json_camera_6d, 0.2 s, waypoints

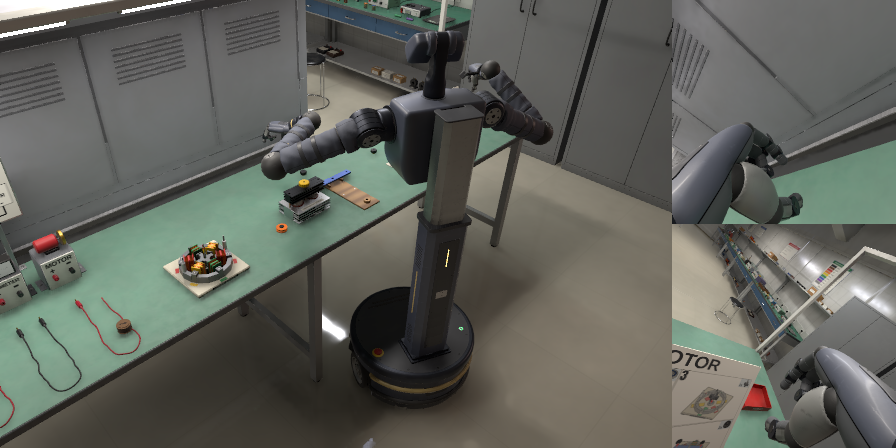R 584 -602 2351, 5 45 89, -14 -88 46, 22, tips 15 21 124, 15 73 126, 6 43 74, -10 41 66, -21 39 59. L -261 -321 2177, -46 68 57, 82 57 -3, 23, tips 15 -20 124, 15 -74 125, 6 -43 75, -10 -40 65, -21 -39 59. Base. Camera 1997, 1 -81 -59
{"right": {"position": [0.584, -0.602, 2.351], "rotation": [-0.988, 0.152, -0.020, -0.144, -0.878, 0.457], "gripper": 0.022, "thumb": [0.015, 0.021, 0.124], "index": [0.015, 0.073, 0.126], "middle": [0.006, 0.043, 0.074], "ring": [-0.010, 0.041, 0.066], "little": [-0.021, 0.039, 0.059]}, "left": {"position": [-0.261, -0.321, 2.177], "rotation": [0.350, -0.450, 0.822, 0.818, 0.574, -0.035], "gripper": 0.023, "thumb": [0.015, -0.020, 0.124], "index": [0.015, -0.074, 0.125], "middle": [0.006, -0.043, 0.075], "ring": [-0.010, -0.040, 0.065], "little": [-0.021, -0.039, 0.059]}, "base": [0.000, 0.000, 0.000]}

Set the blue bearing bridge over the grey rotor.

{"right": {"position": [0.584, -0.602, 2.351], "rotation": [-0.988, 0.153, -0.022, -0.146, -0.876, 0.460], "gripper": 0.022, "thumb": [0.016, 0.020, 0.124], "index": [0.015, 0.072, 0.125], "middle": [0.006, 0.043, 0.074], "ring": [-0.010, 0.041, 0.065], "little": [-0.021, 0.039, 0.059]}, "left": {"position": [-0.261, -0.321, 2.176], "rotation": [0.352, -0.453, 0.819, 0.819, 0.573, -0.035], "gripper": 0.059, "thumb": [0.015, 0.002, 0.125], "index": [0.020, -0.097, 0.126], "middle": [0.004, -0.065, 0.115], "ring": [-0.010, -0.040, 0.066], "little": [-0.021, -0.039, 0.058]}, "base": [0.000, 0.000, 0.001]}
